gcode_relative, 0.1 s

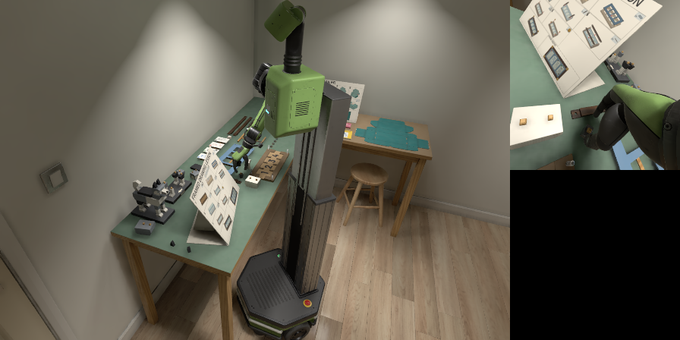R 111 -381 61, -6 5 -100, 100 6 -6, 24, tips 15 20 124, 15 74 126, 6 43 74, -10 40 66. Base. Camera 620 999 1072, -33 -76 -57, -92 39 2

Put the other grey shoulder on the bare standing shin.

G91 G1 X-0.6 Y-2.6 Z-5.7 A1.3 B-1.5 C-0.9 S23.7
